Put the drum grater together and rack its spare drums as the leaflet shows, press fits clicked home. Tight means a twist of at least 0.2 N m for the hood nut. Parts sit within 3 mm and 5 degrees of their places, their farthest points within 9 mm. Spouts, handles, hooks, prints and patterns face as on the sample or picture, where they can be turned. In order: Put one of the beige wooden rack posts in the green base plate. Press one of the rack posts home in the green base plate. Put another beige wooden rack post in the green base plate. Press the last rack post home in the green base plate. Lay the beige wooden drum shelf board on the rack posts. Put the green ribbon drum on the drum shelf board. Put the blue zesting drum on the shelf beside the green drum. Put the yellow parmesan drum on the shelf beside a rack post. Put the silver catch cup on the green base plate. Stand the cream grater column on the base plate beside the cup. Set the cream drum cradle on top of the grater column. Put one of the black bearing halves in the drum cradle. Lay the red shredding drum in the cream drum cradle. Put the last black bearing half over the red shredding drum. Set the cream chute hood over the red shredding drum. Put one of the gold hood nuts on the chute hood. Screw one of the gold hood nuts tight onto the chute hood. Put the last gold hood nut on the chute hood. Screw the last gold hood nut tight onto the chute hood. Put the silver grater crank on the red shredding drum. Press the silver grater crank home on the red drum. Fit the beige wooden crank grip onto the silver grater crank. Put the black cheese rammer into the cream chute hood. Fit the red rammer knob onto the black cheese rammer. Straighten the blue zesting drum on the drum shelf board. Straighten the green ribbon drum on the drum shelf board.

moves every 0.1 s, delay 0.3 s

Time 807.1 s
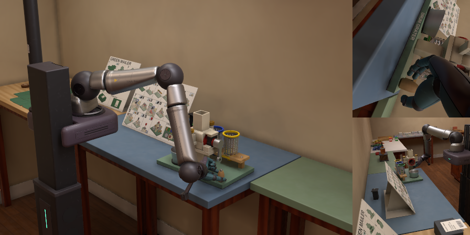C519 R542714675583542537459500591045t514517625i524576626m506577625r490541566l479539560e494613671

hold
Rt501505500i500495500m500495500
hold
Rt500505500i500495500m500495500
Rt500505500i500494500m500495500
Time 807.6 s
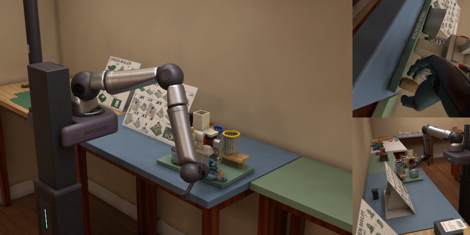C519 R543715676583542537459500591043t515518625i524575626m506576625r490541566l479539560e494613671

R499499500t500505500i500495500m500495500
Rt500505500i500494500m500495500
Rt500505500i500494500m500495500
Rt500505500i500494500m500495500
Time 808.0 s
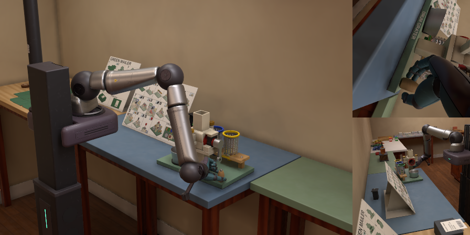C519 R543715676583542537459500591029t515524625i524568626m506568625r490541566l479539560e494613671

Rt500501500i500499500m500495500
Rt500505499i500497499m500499499
Rt501512497i499494498m500497498r500500498l500500498
Rt502519494i499491497m500494496r500500497l501500497
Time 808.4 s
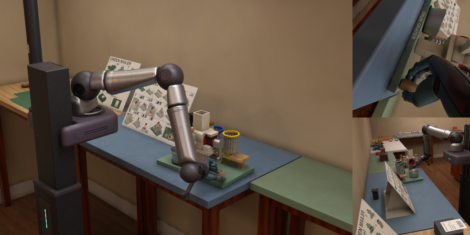C519 R543714675583542537459500591023t515526625i524564626m506564626r490541566l479539560e494613671

Rt502519494m500492497
Ri498490497r500500497l501501497
Ri498490497m500492497r500500497
Rl501500498
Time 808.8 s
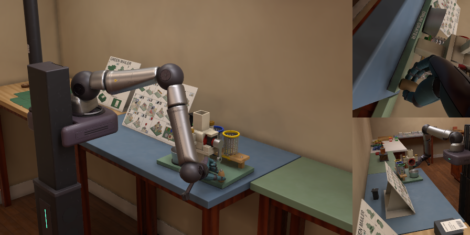C519 R543714675583542537459500591020t515528624i524563626m506564625r490540563l479539557e494613671

Rr500500497l500500498
R499495500
R498491500r500501497l500500498
R497485498498500498500e499487506
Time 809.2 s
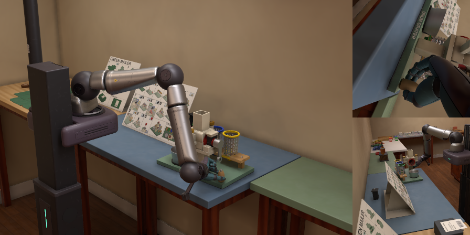C519 R543714675583542537459500591020t515528624i524563626m507564625r490540560l479540554e494613671

R495481495496499497500l500501498
R492480491491498493500r499501498
R488483487487497491500
R486486484484496488500
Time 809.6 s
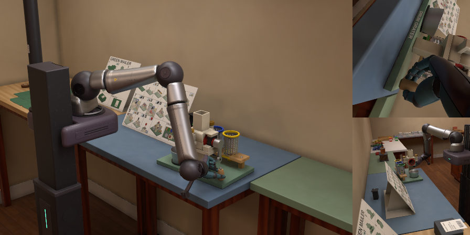C519 R542711675583542536459502591020t515528624i524563626m507564625r490541558l479540552e494610672

R484488482482495487500r500501499l500501499
R484490481481495487500e497484508
R483491481481495487500
R483491481481495487500
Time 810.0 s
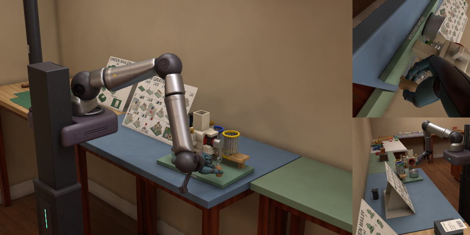C519 R538706670587538533457522588020t515528624i524563626m507564625r490542556l478541551e492603674

R484491482481495486500
R487492484482496487500
R491494488484496488500
R498496496485496489500
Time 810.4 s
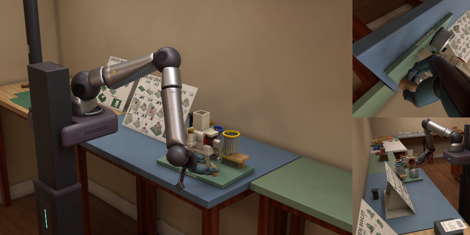C519 R533703664590531531457546578020t515528624i524563626m507564625r490543556l478542550e491598676

R505498503484496489500e501494515
R512500510483496488500e503496521
R516501515482496487500
R518502516482496487500
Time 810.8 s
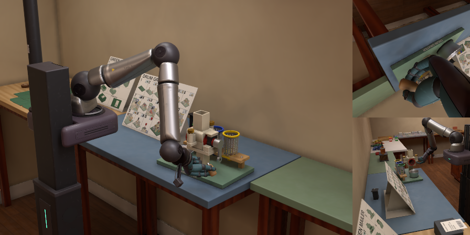C519 R532701661592524530462565566020t515528624i524563626m507564625r490543556l478542550e490594678

R519502517481496487500
R519502517481496486500
R520502517481495486500
R519502516481495486500
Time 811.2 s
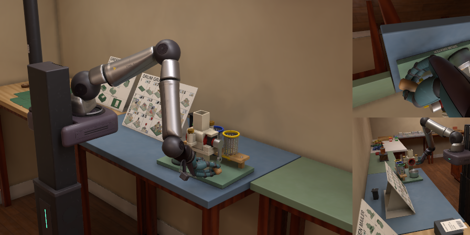C519 R538702666594517530470582549020t515528624i524563626m507564625r490543556l478542550e491593686

R519502516481495487500t503518495m499491497e504506527
R519501516481496487500e504508528
R519501516481496487500e503507527
R517501516482496487500e503508524
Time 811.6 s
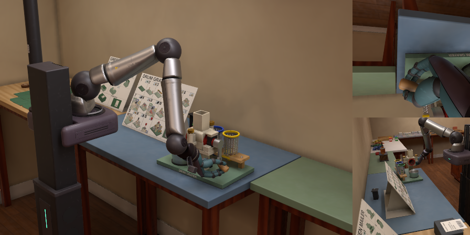C519 R545702671594509532481594528020t515528624i524563626m506564625r490543556l478542550e492594693

R513501516484496488500e502508522
R506501516488497491500e501506520
R499500515492498494500e500504517
R494500512
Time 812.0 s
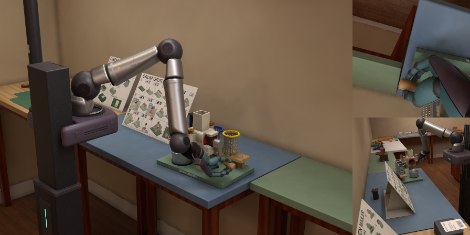C519 R552703676593503536494600507020t516528624i524563626m506563625r490543556l478542550e494596701

R493499508
R494499505
R497499502
hold
